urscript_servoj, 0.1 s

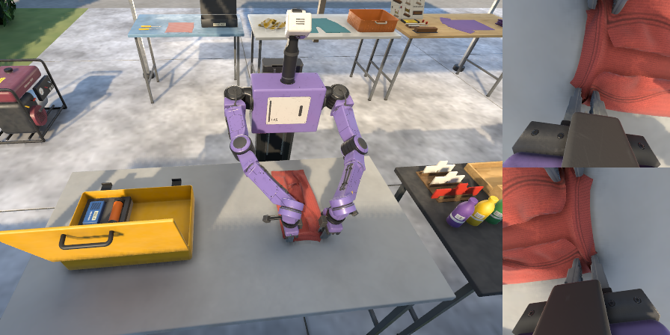R joints 75 1 107 35 -70 -107 -26, 632 -53 16, -9 10 -99, 100 2 -8, 21. L joints 69 8 119 45 -77 -114 -20, 628 92 16, -8 -10 -99, -100 -2 8, 20. Torso joints 701. Base. Camera 1225 -284 999, -71 8 -70, 8 100 3
servoj([1.3138, 0.0261, 1.8626, 0.6061, -1.2237, -1.8654, -0.4508]) # right
rq_move(199) # right
servoj([1.2027, 0.1482, 2.0766, 0.7919, -1.3515, -1.9942, -0.3411]) # left
rq_move(201) # left
set_torso([0.701])
set_base([0.000, 0.000, 0.0000])

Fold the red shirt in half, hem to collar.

servoj([1.3048, 0.0319, 1.8586, 0.6171, -1.2228, -1.8614, -0.4459]) # right
rq_move(206) # right
servoj([1.1940, 0.1549, 2.0728, 0.8046, -1.3495, -1.9928, -0.3362]) # left
rq_move(209) # left
set_base([0.000, 0.000, -0.0004])
